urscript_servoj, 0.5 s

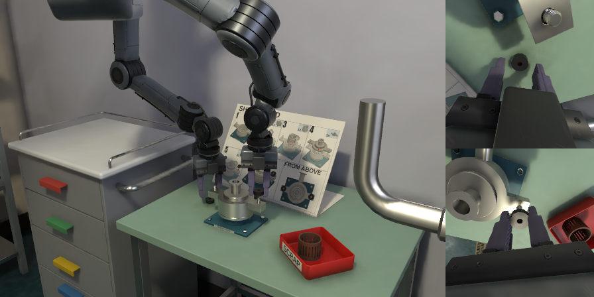R joints 61 18 -110 80 -56 -22 -108, 389 -92 121, 0 0 -100, 98 -21 0, 28. L joints -11 11 -37 86 -8 -71 -32, 260 87 41, 0 0 -100, -97 -23 0, 46. Torso joints 688. Base. Camera 218 -1106 593, 7 94 -32, 100 -8 -1
servoj([1.0630, 0.3221, -1.9215, 1.3999, -0.9805, -0.3875, -1.8821]) # right
rq_move(179) # right
servoj([-0.1860, 0.1941, -0.6383, 1.5065, -0.1326, -1.2445, -0.5541]) # left
rq_move(131) # left
set_torso([0.688])
set_base([0.000, 0.000, 0.0000])

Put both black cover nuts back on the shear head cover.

servoj([1.0640, 0.3128, -1.9307, 1.3878, -0.9719, -0.3804, -1.9154]) # right
rq_move(202) # right
servoj([-0.1801, 0.1913, -0.6411, 1.4845, -0.1307, -1.2280, -0.5538]) # left
set_base([0.000, 0.000, -0.0001])
